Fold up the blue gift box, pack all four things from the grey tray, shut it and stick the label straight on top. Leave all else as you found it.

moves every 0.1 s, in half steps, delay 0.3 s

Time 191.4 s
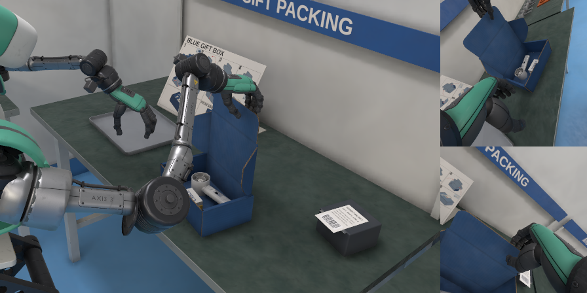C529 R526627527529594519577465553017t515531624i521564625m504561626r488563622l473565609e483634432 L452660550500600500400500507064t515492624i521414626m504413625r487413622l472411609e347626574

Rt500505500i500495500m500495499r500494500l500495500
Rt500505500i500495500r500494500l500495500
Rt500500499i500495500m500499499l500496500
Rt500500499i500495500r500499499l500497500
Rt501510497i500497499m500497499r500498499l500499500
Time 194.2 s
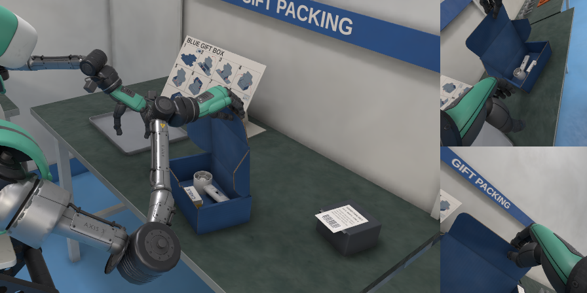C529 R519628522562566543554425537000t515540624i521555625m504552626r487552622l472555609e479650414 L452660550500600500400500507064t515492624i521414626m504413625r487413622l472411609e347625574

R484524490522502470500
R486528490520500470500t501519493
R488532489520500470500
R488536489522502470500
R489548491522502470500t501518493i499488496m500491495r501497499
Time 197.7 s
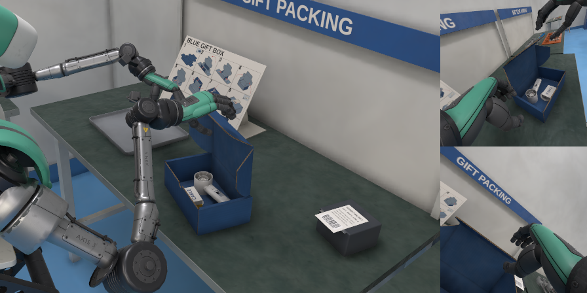C529 R510629512553576538563435543046t515516625i521577625m504578625r487578622l472580609e474657412 L477653566514590459403520512046t515484624i521423626m504422625r487422622l473420609e367634572

R538500462493480532500 L531496524486502494500
R542502461497478530500 L531496524486504494500
R548506461503476528500 L532496521486504494500
R557514461511476526500 L535494518486502494500
R564520463516476522500 L535496518488502495500
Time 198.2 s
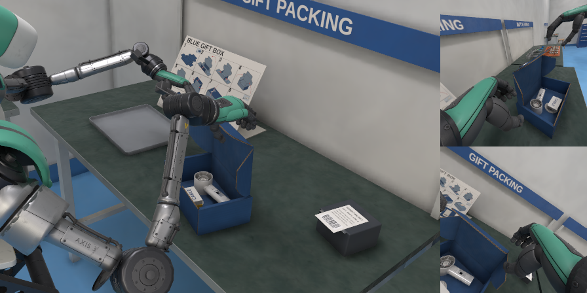C529 R519628501522590539568458560046t515516625i521577625m504578625r487578622l472580609e478651404 L485651571517583446405528512046t515484624i521423626m504422625r487422622l473420609e379636570

R566526464519476521500 L537498516491502497500
R565530466519476521500 L538500513492500496500
R555540476519476519500 L536502507492500496500
R546546487516478518500 L530504503495500497500
R532556502516478518500 L526506489497502499500
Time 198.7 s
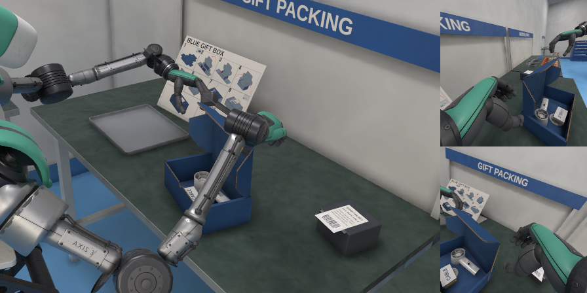C529 R534632492491587548562467571046t515516625i521577625m504578625r487578622l472580609e479649400 L494650576519575436406534511046t515484624i521423626m504422625r487422622l473420609e395632564

R518562517519476519500 L524508476
R495560542514482517500 L522510464
R470548571 L521512462
R466530565 L514508472
R481512531 L506502486
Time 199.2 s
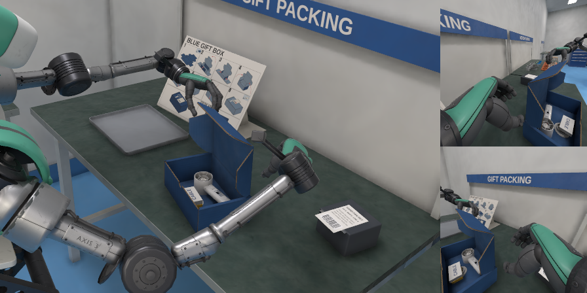C529 R543645490465574557551465578046t515516625i521577625m504578625r487578622l472580609e480648408 L503651574520571433407536511046t515484624i521423626m504422625r487422622l473420609e409622557

hold
hold
hold
hold
R500498500 L499500503
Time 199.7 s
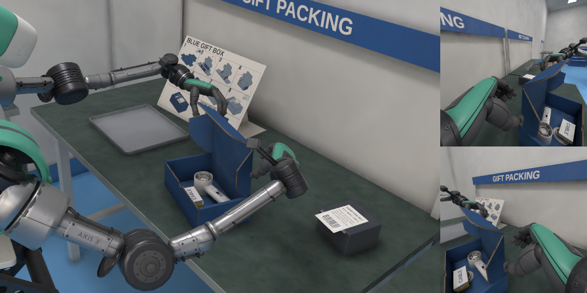C529 R538652502460572557550465579046t515516625i521577625m504578625r487578622l472580609e478651414 L506653568520572433407536511046t515484624i521423626m504422625r487422622l473420609e407628557

L499500503
hold
hold
R494500513 L505498488
R485500526 L510498474
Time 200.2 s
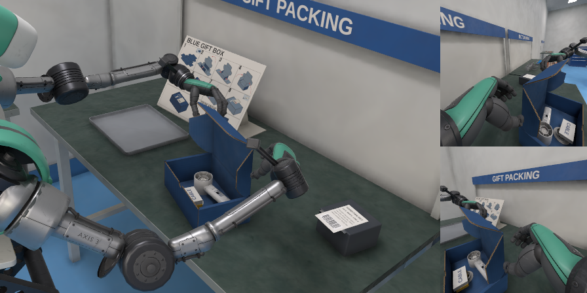C529 R538652501460572557550465579046t515516625i521577625m504578625r487578622l472580609e478651414 L506653568520572433407536511046t515484624i521423626m504422625r487422622l473420609e407628557

R481500531 L513500468
R483500531 L513500468
R483500531502502499500 L513500468e496508501
R479500528 L511500469e495510504
R475504512 L496504474
